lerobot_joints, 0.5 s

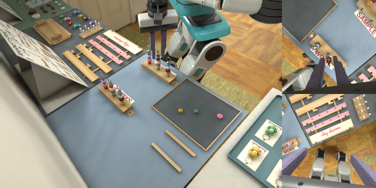R joints 105 0 -78 88 104 -102 90, 367 69 262, 0 0 -100, 0 -100 0, 128. L joints 47 89 -49 137 88 -89 134, 290 340 102, 0 -1 -100, 100 -7 0, 25. Torso joints 345. Base. Camera 423 913 565, -5 -64 -77, -98 18 -8
{"right_j1.pos": 104.7, "right_j2.pos": 0.4, "right_j3.pos": -78.1, "right_j4.pos": 87.6, "right_j5.pos": 104.5, "right_j6.pos": -102.2, "right_j7.pos": 90.4, "right_grip.pos": 100, "left_j1.pos": 46.8, "left_j2.pos": 89.1, "left_j3.pos": -48.6, "left_j4.pos": 137.2, "left_j5.pos": 88.5, "left_j6.pos": -89.1, "left_j7.pos": 134.0, "left_grip.pos": 20, "t1.pos": 344.9, "forward.pos": 0.0, "left.pos": 0.0, "turn_left.pos": 0.0}

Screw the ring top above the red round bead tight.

{"right_j1.pos": 104.7, "right_j2.pos": 0.4, "right_j3.pos": -78.1, "right_j4.pos": 87.6, "right_j5.pos": 104.5, "right_j6.pos": -102.2, "right_j7.pos": 90.4, "right_grip.pos": 100, "left_j1.pos": 46.5, "left_j2.pos": 88.9, "left_j3.pos": -48.2, "left_j4.pos": 137.1, "left_j5.pos": 88.5, "left_j6.pos": -89.2, "left_j7.pos": 116.4, "left_grip.pos": 6, "t1.pos": 344.9, "forward.pos": 0.0, "left.pos": 0.0, "turn_left.pos": 0.0}
